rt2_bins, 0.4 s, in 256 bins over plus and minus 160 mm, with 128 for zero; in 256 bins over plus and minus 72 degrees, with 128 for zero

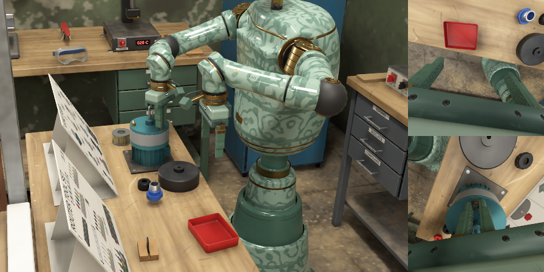R 430 22 163, 0 0 -100, 72 69 0, 12. L 372 382 263, 0 0 -100, 0 -100 0, 110. Base. Camera 822 1706 979, -27 -85 -45, -96 29 4

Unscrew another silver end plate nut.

0 128 128 128 128 128 209 255 128 128 128 128 128 128 0 128 128 128
